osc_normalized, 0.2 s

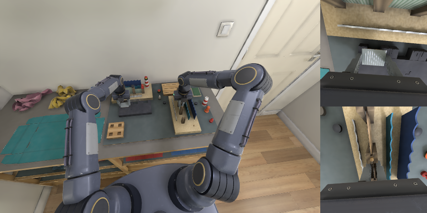R 524 -273 96, 0 -1 -100, -13 -99 1, 12. L 660 114 45, -1 0 -100, -10 -99 0, 60. Base. Head -13 52. Camera 47 -18 746, 60 -14 -79, -22 -97 0

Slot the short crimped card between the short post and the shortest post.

[0.000, 0.001, 0.005, 0.000, 0.000, 0.000, 0.79, 0.002, -0.001, -0.003, 0.005, -0.001, 0.000, -0.02, 0.000, 0.000, 0.000, 0.000, 0.000]
